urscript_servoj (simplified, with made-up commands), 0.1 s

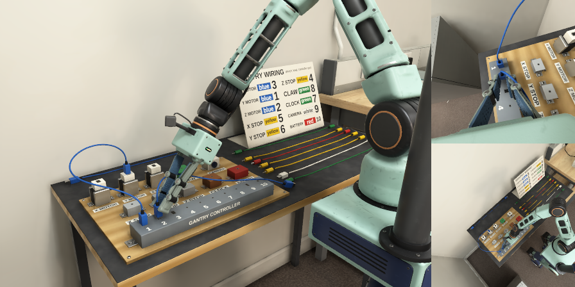R joints 10 33 45 126 45 16 -107, 359 353 81, -2 61 -79, 100 2 0, 16. Torso joints 308. Base. Camera -309 676 514, 76 -53 -37, -58 -82 -1
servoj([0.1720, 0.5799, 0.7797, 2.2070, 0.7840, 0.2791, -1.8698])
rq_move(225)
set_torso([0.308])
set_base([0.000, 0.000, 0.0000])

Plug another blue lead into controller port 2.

servoj([0.1665, 0.5813, 0.7752, 2.2059, 0.7827, 0.2776, -1.8665])
rq_move(255)
